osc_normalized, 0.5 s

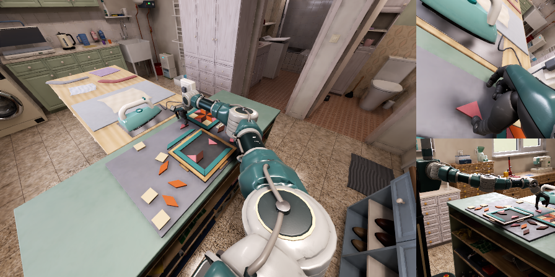R 699 -482 46, 3 -1 -100, 99 -11 3, 42, tips 16 7 121, 15 84 119, 6 44 74, -10 40 66, -21 39 60. Base. Head -48 44. Camera 108 -68 574, 48 -53 -70, -75 -66 0

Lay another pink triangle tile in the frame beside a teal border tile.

[-0.070, 0.024, -0.062, 0.005, 0.010, -0.013, 0.42, 0.002, 0.035, -0.049, 0.006, -0.040, -0.023, 0.000, 0.000, 0.000, 0.000, 0.000, 0.000, 0.000, 0.000, 0.000, 0.000, 0.000, 0.000, 0.000, 0.000]
